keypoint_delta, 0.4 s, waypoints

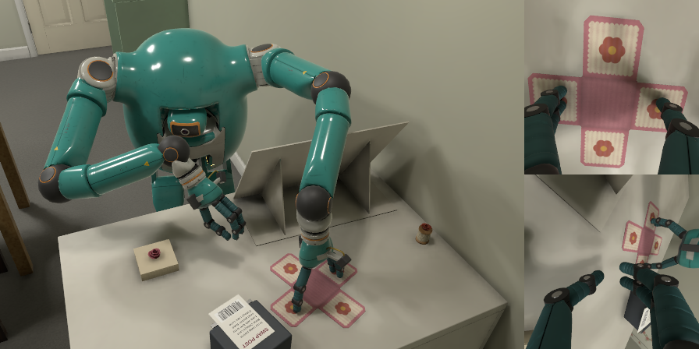R -55 775 787, 56 77 -32, 67 -64 -37, 21, tips 0 -19 146, 12 19 147, -12 19 147. L 147 838 679, 12 99 -11, -69 1 -73, 126, tips 0 73 145, 12 -70 147, -12 -74 145. Base. Camera 854, 1 61 80, 100 -2 0

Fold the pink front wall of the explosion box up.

R499499499511492496492510506t500508500i500492500m500492500 L474502505504504518440504534t500498501i500499500m500507503 B500500500
